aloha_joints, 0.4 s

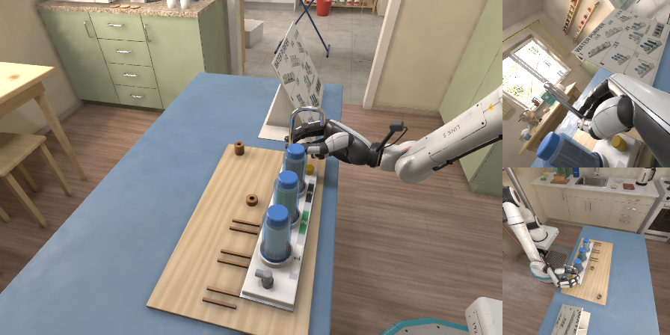R joints 52 28 123 112 75 -95, 619 -345 121, 89 44 -12, 45 -90 2, 6, tips 21 54 177, 33 82 178, 8 81 178, -14 61 80, -31 59 72. Torso joints 366. Base. Camera 543 294 606, 22 -72 -66, -96 -28 -2
[0.900, 0.480, 2.151, 1.963, 1.313, -1.665, 0.05, 0.021, 0.054, 0.177, 0.033, 0.082, 0.178, 0.008, 0.081, 0.178, -0.014, 0.061, 0.080, -0.031, 0.059, 0.072, 0.366, 0.000, 0.000, 0.000]

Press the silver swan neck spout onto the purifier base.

[0.900, 0.505, 2.149, 1.964, 1.332, -1.689, 0.00, 0.022, 0.075, 0.169, 0.031, 0.072, 0.174, 0.008, 0.070, 0.173, -0.014, 0.062, 0.079, -0.030, 0.059, 0.073, 0.366, 0.000, 0.000, 0.000]
